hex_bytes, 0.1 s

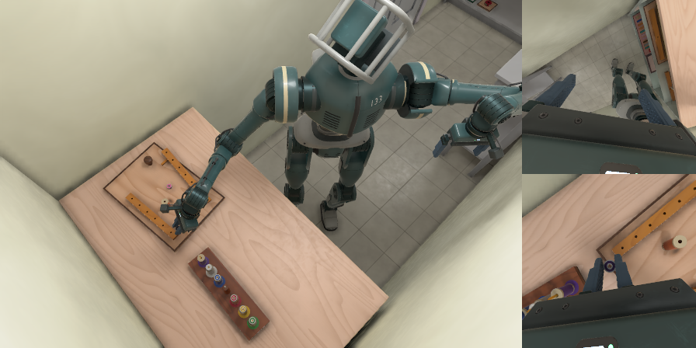R -318 1302 439, -47 86 -19, -39 -1 92, 20. L 564 966 557, 0 100 0, -100 0 -3, 110. Base. Camera 1421, -1 89 45, 100 1 0

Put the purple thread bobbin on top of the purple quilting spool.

7D16E37AB8207EC7AEDA0800800800800800800000800800800
